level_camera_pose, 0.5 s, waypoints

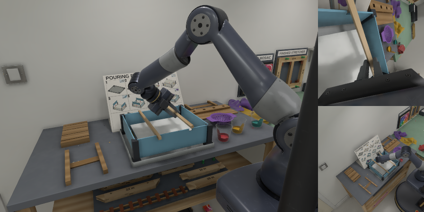R 63 323 797, 67 70 25, 65 -72 24, 15. Base. Camera 443, -1 34 94, 100 4 0
R516581449567570525565428524015 B500500500

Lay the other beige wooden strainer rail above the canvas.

R516583450567570525566429524000
